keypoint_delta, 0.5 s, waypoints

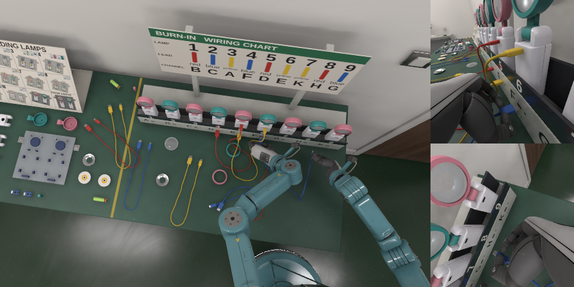R 363 1229 269, -72 33 61, 52 83 17, 1, tips 19 35 107, 18 58 108, 7 45 65. L 186 1323 331, 7 82 56, 98 4 -18, 4, tips 18 -33 107, 18 -59 108, 7 -45 63. Base. Camera 1357, 1 97 24, 100 -1 0

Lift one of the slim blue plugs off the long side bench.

R500500500501504501497496499t500503498i500497499m500500500 L500500504496500501504500499t501490495i502510494m500500500 B500501500
